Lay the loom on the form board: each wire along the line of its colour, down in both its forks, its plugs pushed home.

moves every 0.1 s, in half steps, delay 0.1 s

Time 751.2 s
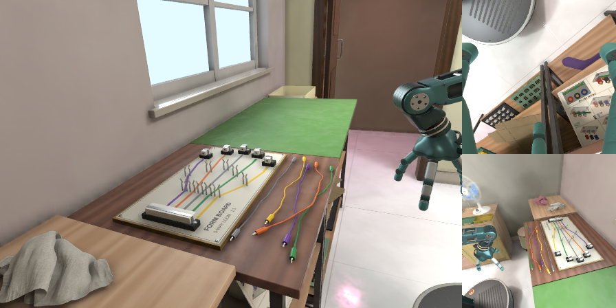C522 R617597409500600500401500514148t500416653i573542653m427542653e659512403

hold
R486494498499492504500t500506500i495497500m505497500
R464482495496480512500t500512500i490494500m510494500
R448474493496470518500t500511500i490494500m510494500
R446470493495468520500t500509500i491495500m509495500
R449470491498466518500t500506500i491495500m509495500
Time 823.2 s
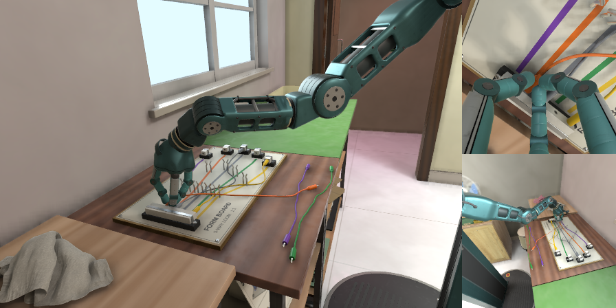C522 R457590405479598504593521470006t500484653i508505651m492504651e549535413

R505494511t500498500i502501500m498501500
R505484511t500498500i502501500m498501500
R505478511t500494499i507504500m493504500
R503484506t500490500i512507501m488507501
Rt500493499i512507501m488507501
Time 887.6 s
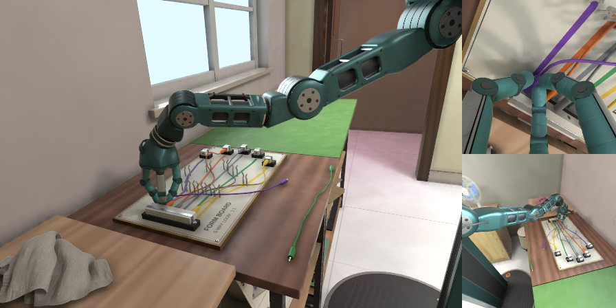C522 R451590407493600498594506467005t500484653i508505653m494504650e536534414

Rt500513494i485491491m507496495
R491500473
R498500486t500507496i492495494m502499498
R504500499t500497499i505503498m492505501
R508498503t500490500i514508500m485509503
R507494505t500490500i516509501m483510503
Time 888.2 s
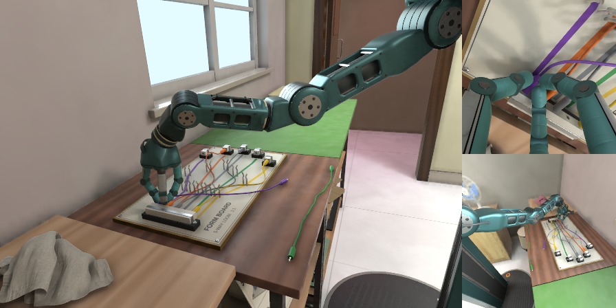C522 R451590407491600497594507468013t500480652i512507651m491505649e538539415

R507486507t500492500i512507501m483510504
R507478507t500497500i505503500m482510504
R505484507500500500500m485509504
R501494504t500501500
Rm502499500
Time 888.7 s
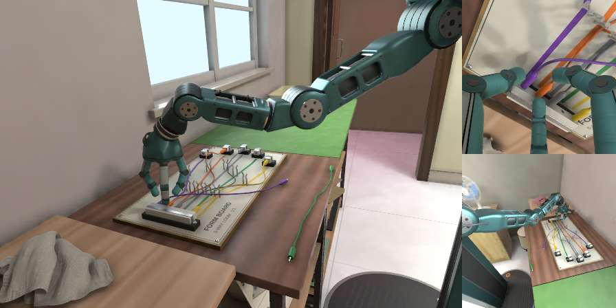C522 R452587409491600496594507468041t500473652i523513652m472516653e539541417

Rm504497500
R500496500t500501500i499500500m503498499
R504474499500504500500t500502500i498499500m503498499
R514456500500508500500t500508497i491495496m509495496
R543458512502514500500t500501500i499499500m502499500
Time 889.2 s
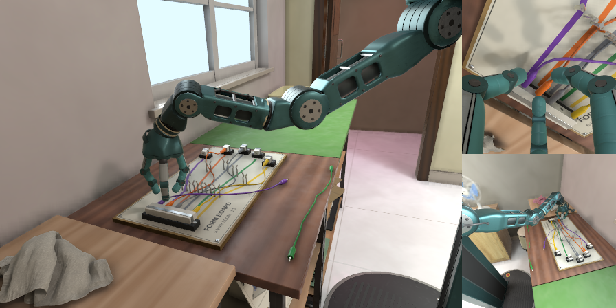C522 R453582409491599496593507465032t500476652i520512651m478513651e539541416

R577478526502518498500t500498501i502501501m500500501
R601492533500520498500
R604498536500520498500
R604502536502520498500
R603502533502520498500
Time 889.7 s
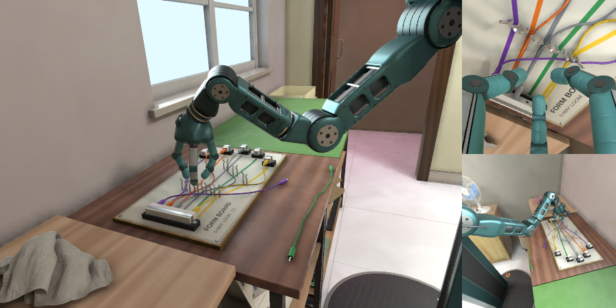C522 R476579417490599499586508450034t500475653i522513652m478513652e552559418

R605502534502520498500
R605500534502520498500
R604502536502518498500
R603502533502518500500
R603508533504518501500
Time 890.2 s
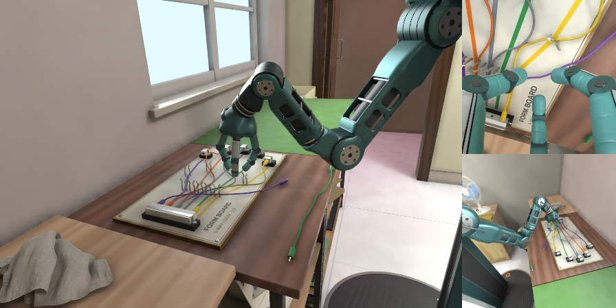C522 R503579425489599502577510437034t500475653i522513652m478513652e567572421

R603514533504520501500
R599528533502520496500
R591538532499520494500
R573538526499518494500
R556530519499514496500
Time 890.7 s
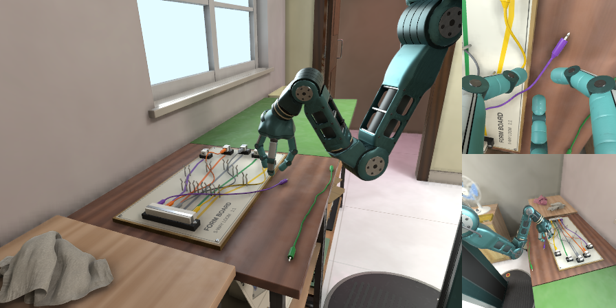C522 R525585432490599504566509426034t500475653i522513652m478513652e581580424

R531516510500508498500
hold
hold
R498502500500500498500
hold
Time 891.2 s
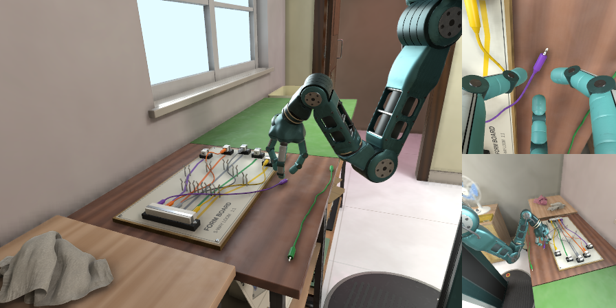C522 R530588434492600504562509422034t500475653i522513652m478513652e588582425

R500500500
R500502500t500503500i498499500m502499500
R500516502499502496500t500505500i496498500m504498500
R499532504495504491500t500505500
R499538504493504489500t500505500i496498500m504498500
R499536504493504489500t500505500i496498500m504498500
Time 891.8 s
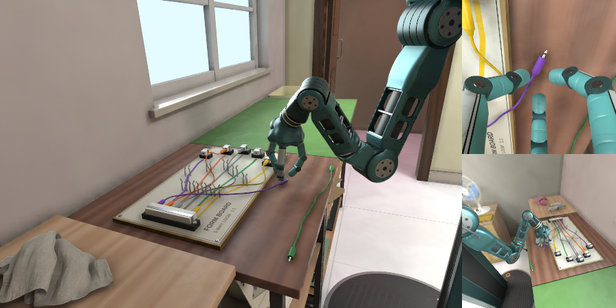C522 R530592434496600502561504421026t500480653i519511652m481511652e589583426

R500526502t500505500i496498500m504498500
R500516500t500505500i496498500m504497500
R500510500500500500500t500503500i496498500m504497500
R500508500t500499500i496498500m504497500
Ri499500500m504497500
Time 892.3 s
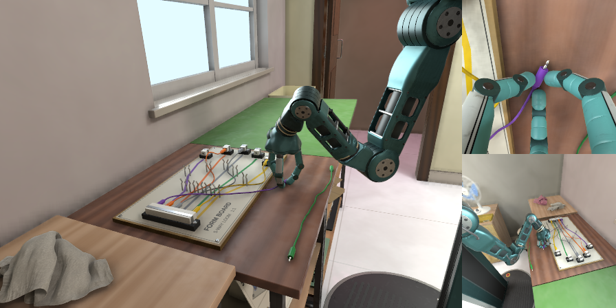C522 R530597435500600500560500420014t500486653i514508653m486508653e590583427

Rm505497500
R500508500i501500500m505497500
Rt500506497i492495496m507496496
Rt500511495i487493493m511494492
Rt500506498i493496497m506497496
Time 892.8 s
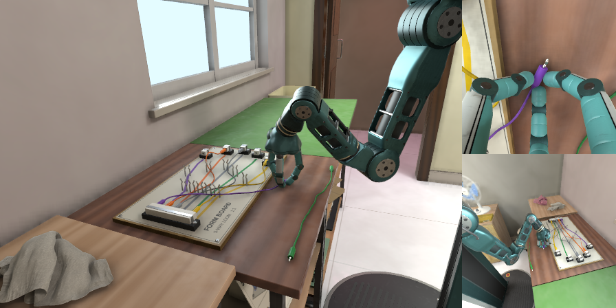C522 R530597434500600500560500420010t500484652i512507652m491505652e590583427

hold
hold
R503480494511500506500
R502452486523498511500
R498422466530496516500
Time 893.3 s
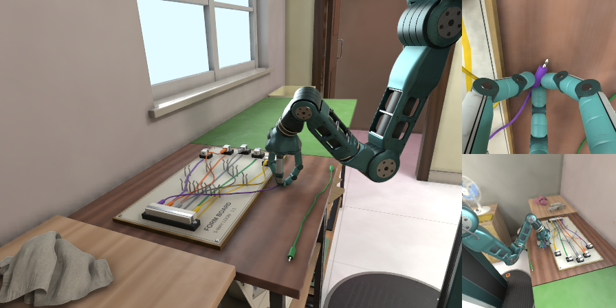C522 R530595434497600505560506420008t500485653i510506651m491505651e590583425

R497410449532496516500
R498404437534496515500
R499404433535496513500
R494400437533498512500
R486398450529500510500
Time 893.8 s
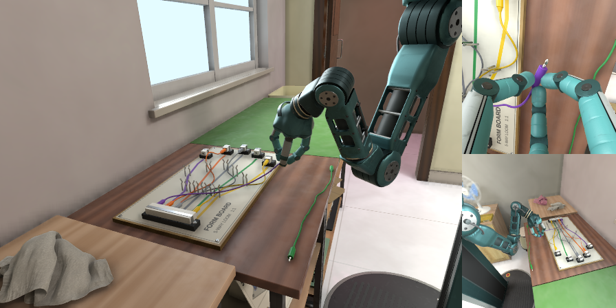C522 R529571421483593533560537429008t500485653i510506651m492505651e581577407

R473396476519504507500
R457398505512508504500
R445414539504508502500
R441436567498506504500
R440460589494504503500
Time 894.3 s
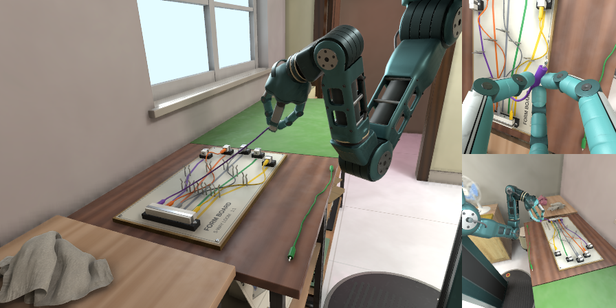C522 R521548419481587546556548432008t500485653i510506651m492505651e567565398

R443476599494502503500
R444484604494500503500
R442486603492500503500
R437490601492498501500
R431494596492494497500
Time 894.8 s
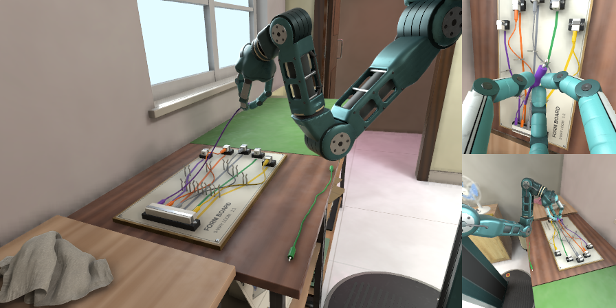C522 R506541444480589541553544428008t500485653i510506651m492505651e552558414

R424502589493486491500
R420508584494482487500
R427526583492480487500
R443546583492482487500
R474572575491486491500
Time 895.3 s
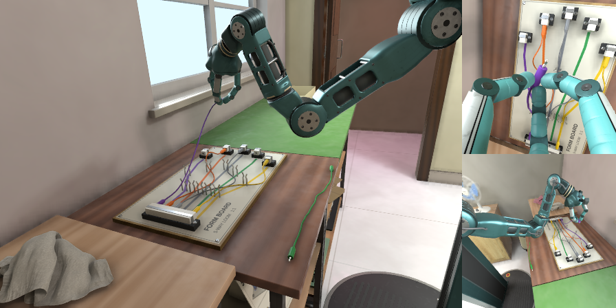C522 R488542467485593533564534432008t500485653i510506651m492505651e543550434

R502590565491488493500
R511604554491490495500
R502606549493490495500
R474594543497488494500
R451580538499486492500
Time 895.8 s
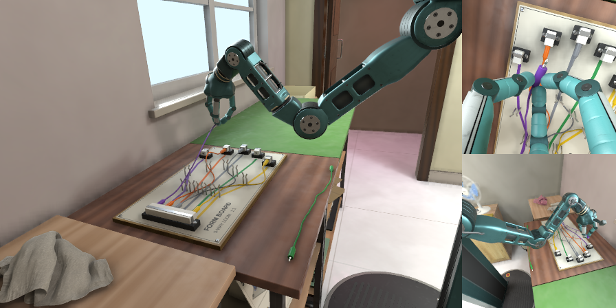C522 R485568485490597523574523437008t500485653i510506651m492505651e552558447

R448582530501486494500
R465590522501488496500
R512566504500496498500
R550528486500504500500
R548504484
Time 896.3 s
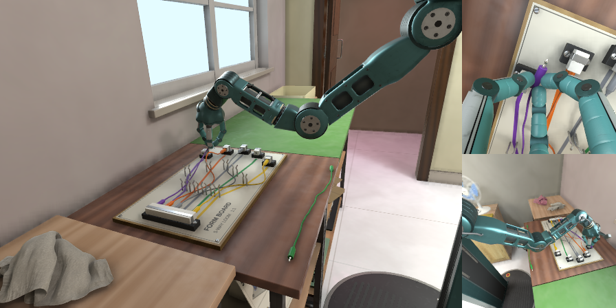C522 R478586490493597522580518444008t500485653i510506651m492505651e554559449

hold
hold
hold
hold
hold
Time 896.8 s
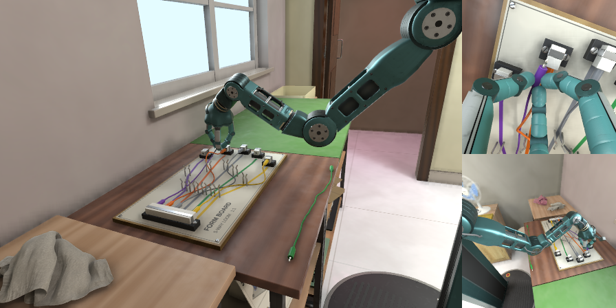C522 R484587489493597522579519442008t500485653i510506651m492505651e558564447

R490490501
R473480505
R457468507500498498500
R449462507
R453452504500498500500
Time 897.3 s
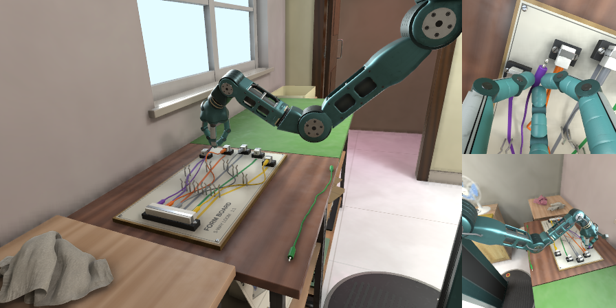C522 R478582489494597522580518443008t500485653i510506651m492505651e551556449

R460448499498498500500
R465444493
R463448493500496500500
R448466497502492500500
R435494506502488500500
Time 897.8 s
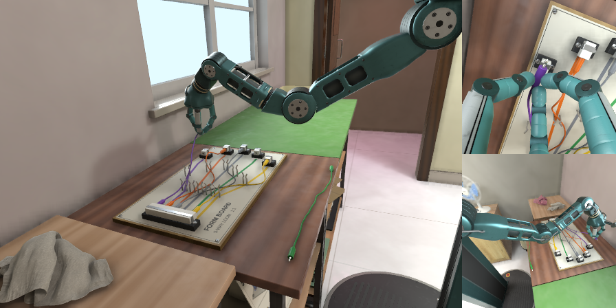C522 R468570489494597522581517444008t500485653i510506651m492505651e543545450

R454540516504490502500
R485580524505492507500
R503606521505492511500
R504602513504490515500
R504572502502492512500
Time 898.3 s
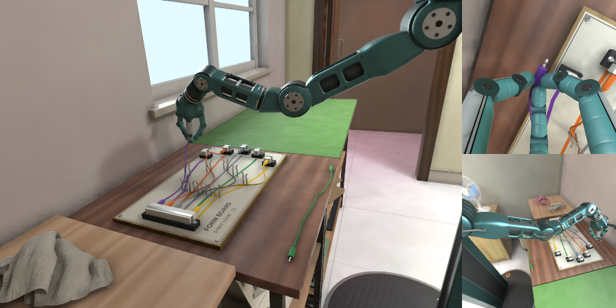C522 R460584493488596524585523452008t500485653i510506651m492505651e545547451

R503536492501494510500
R499506476498494512500
R499492458498492516500
R497482447497492520500
R501484446495492522500
